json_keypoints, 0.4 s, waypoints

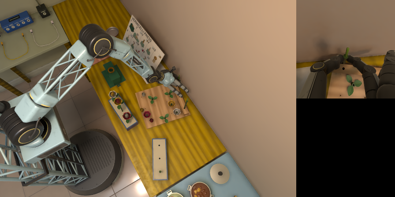R 939 24 119, 71 -14 -69, -14 -99 5, 5, tips 0 -16 176, 30 120 161, 0 12 178, -30 120 161. Base. Camera 468 -498 1401, 16 36 -92, 87 -49 -4
{"arm": {"points": [854.0, 40.7, 201.8, 940.7, 36.5, 118.0, 937.2, 12.2, 119.2], "thumb": [0.0, -16.3, 176.1], "index": [30.3, 120.3, 161.0], "middle": [0.0, 11.6, 178.2], "ring": [-30.3, 120.3, 161.0]}, "base": [0.0, 0.0, 0.000]}

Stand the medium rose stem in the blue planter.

{"arm": {"points": [852.8, 38.8, 246.8, 939.2, 32.4, 163.2, 936.3, 12.6, 164.1], "thumb": [0.0, -5.3, 171.1], "index": [30.3, 109.7, 168.9], "middle": [0.0, -5.6, 170.0], "ring": [-30.3, 109.7, 168.9]}, "base": [-0.1, 0.0, 0.000]}
